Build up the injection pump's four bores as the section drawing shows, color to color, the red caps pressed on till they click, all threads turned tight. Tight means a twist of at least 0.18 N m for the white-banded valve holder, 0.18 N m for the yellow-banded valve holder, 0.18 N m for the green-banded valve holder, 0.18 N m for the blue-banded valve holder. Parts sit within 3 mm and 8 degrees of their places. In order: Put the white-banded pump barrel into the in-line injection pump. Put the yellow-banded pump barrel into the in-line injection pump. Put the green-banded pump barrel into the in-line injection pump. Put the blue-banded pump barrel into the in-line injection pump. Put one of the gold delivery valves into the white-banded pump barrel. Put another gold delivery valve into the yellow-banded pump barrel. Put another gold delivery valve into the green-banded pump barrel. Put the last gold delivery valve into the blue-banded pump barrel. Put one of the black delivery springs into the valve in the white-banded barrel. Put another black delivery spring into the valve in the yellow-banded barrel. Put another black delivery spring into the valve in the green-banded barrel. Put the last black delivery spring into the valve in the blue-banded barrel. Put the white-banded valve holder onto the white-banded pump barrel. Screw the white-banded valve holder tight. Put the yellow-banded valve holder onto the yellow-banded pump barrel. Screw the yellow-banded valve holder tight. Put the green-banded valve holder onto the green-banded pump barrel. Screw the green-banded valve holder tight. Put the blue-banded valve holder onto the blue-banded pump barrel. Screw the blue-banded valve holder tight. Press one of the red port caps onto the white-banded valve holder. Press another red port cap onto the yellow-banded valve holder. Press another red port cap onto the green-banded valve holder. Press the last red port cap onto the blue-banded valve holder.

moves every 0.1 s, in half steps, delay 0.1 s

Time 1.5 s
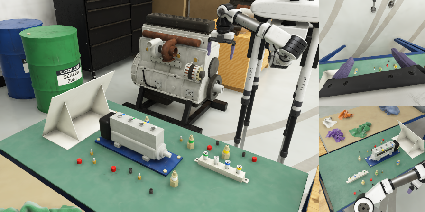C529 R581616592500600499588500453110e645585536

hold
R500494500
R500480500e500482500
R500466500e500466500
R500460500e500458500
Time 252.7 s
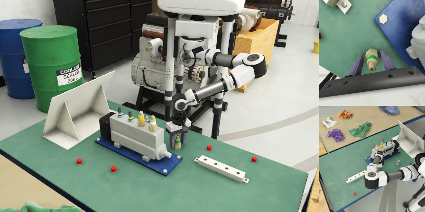C529 R524698510500600500412500452050e604604527

hold
hold
R500500500501500498460
R500500500501500498460
R500500500500500500460
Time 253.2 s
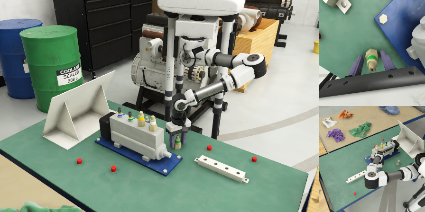C529 R524698510500600500412501452050e604604527

hold
R500500500500500500464
hold
hold
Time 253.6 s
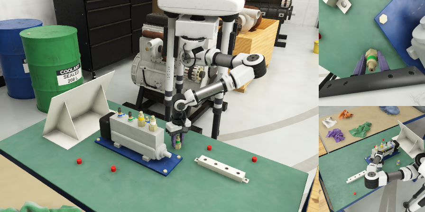C529 R524698510500600500412500452032e604604527

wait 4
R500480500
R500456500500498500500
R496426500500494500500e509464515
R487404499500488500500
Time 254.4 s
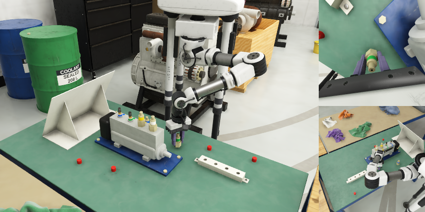C529 R524692510500600500413500451032e605599529

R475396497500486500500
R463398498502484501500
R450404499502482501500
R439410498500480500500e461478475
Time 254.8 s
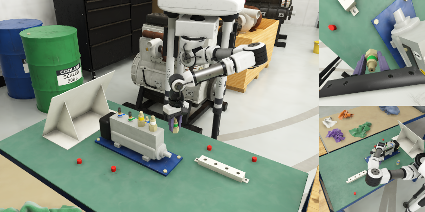C529 R518670510500600500419500442032e601587529

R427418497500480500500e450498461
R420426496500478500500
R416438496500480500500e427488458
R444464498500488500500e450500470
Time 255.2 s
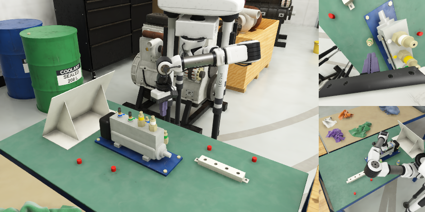C529 R502652509500600500429500430000e588585520

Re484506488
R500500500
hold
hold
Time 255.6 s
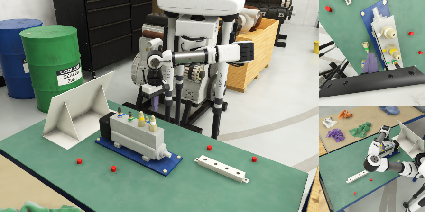C529 R497649509500600500431500427000e586585519

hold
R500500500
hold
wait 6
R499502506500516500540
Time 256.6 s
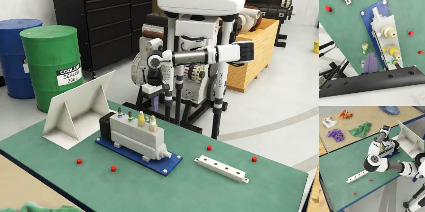C529 R497649509500600500431500427000e586585519

R500506515500536500540
R499512526500560500540
R500516533500578500540
R499516535500586500535
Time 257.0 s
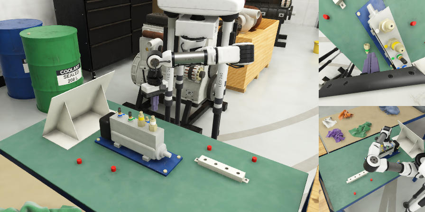C529 R497651513500600500411500455014e586589518

R498516537500588500500
R498516537499588502500e498536490
R498518537502588501500e499538488
R499520535505586498500e491534487
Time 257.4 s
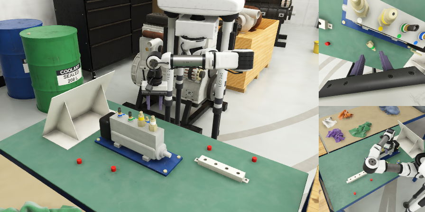C529 R496655521500600500402500519042e586596515

R502522534510582493500e481530485
R503522532513580491500
R504524530515580487500
R504526526513578482500
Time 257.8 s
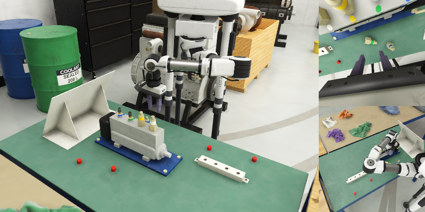C529 R497660528507600506432500573042e580602512

R505528522511578481500
R505528518507578481500e445498481
R505530513505578480500e440472486
R505530509501578478500e433468489
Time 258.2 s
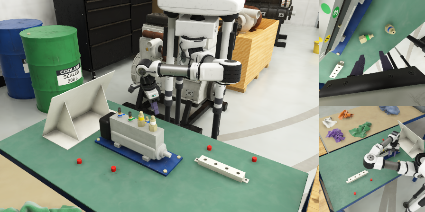C529 R498666532525597504485500599042e567601507

R505530504497578479500e430456494
R504532500494578480500e431460497
R502532496493578481500e437478498
R498532495490578484500
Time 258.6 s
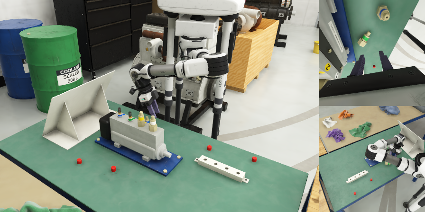C529 R499673533537591482543500590042e553594506

R497532492487578485500
R497532492484576488500
R494532493483572490500
R495538496483548490500
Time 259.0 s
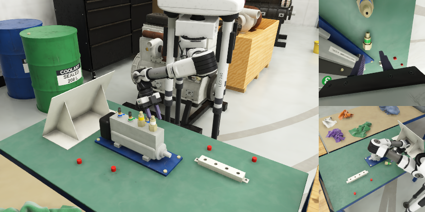C529 R498680531528584453585500552042e542592506

R497542497485520493500
R499538497490506498500
R501528498
R502516501
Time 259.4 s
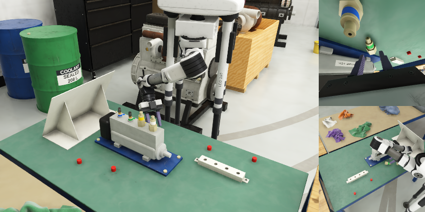C529 R497688530523578442593500537042e533597506

hold
R500502500
hold
hold
hold
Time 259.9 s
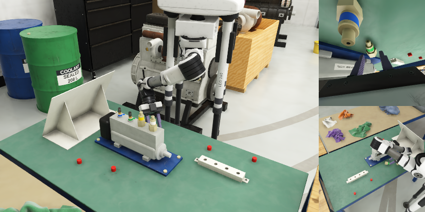C529 R498690530523578442593500538042e533598506

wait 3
R500512496
R501524489
R501532489503500499500
R500534491
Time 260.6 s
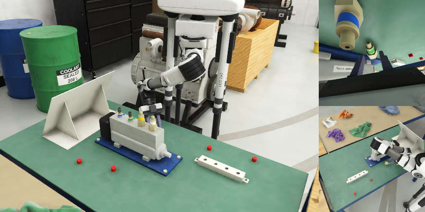C529 R498693529523578442593500538042e533600505

R501528494
R501518498
R500510500
hold
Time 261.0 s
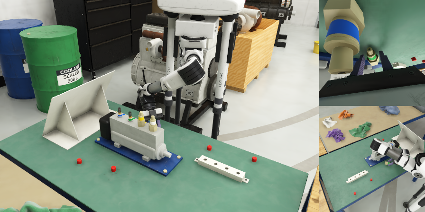C529 R498698528524578443593500538042e532603505

R500502500
R500500500500500500460
R500500500500500500460
R500500500500500500460
R500500500500500500466
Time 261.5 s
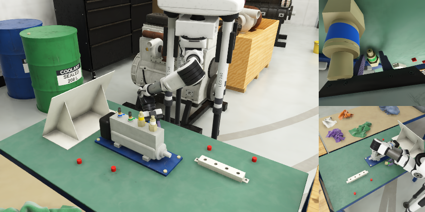C529 R498699528524578443593500538027e532603505

hold
hold
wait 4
R500488500503498503500e515494500
R502476501507496508500e544482496
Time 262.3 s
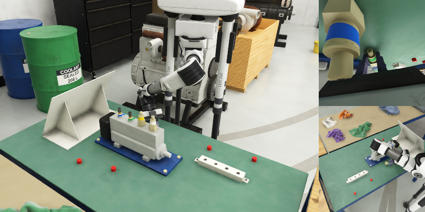C529 R498698528523579443593500538023e534603505

R503468503521490521500
R502464505533484533500
R502464505540482538500
R502464505542482539500
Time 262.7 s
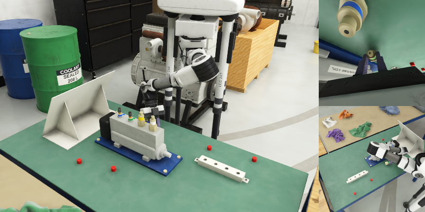C529 R498692529512591460588509547023e560596507

R501464507541480541500
R500462504541480541500e656520559
R503462503541482541500
R505466503541482541500
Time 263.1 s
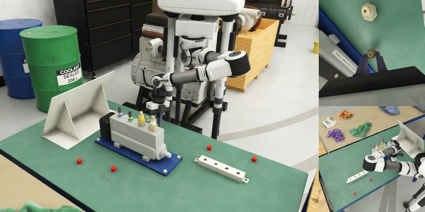C529 R499684530487599489576517562023e593599519

R506486501541480541500
R506506501542480539500
R505518503542482539500
R503520503539482540500
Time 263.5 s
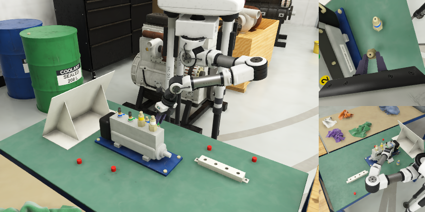C529 R500682531458589515561516578023e614615536

R501520503539480540500
R501520503540480538500
R501518503539484535500
R500514500532486530500
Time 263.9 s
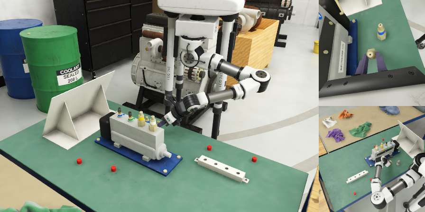C529 R500687531431566530545507589023e622638553

R500514500523490522500
R502514501512494512500
R502512501505498504500
R502508501
